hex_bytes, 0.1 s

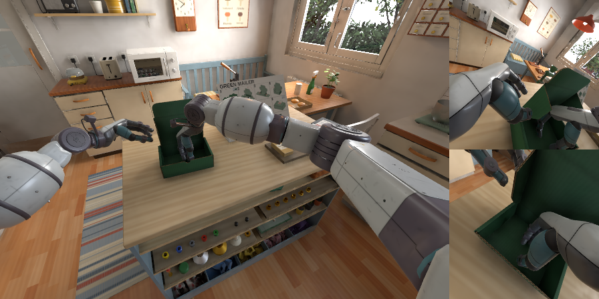R -163 511 596, 4 95 -30, -55 27 79, 39, tips 22 32 153, 30 84 155, 5 99 159. L -320 407 626, 84 47 28, 32 0 -95, 40, tips 21 -26 153, 30 -86 155, 5 -86 154. Base. Head -19 38. Camera 551, 0 61 79, 100 0 0

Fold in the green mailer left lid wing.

82A7A96F47B87F1818A128008008008008008008047AF7FF7D988B7D98046E77F38EC8008138078007E58038007EA807800800800800800
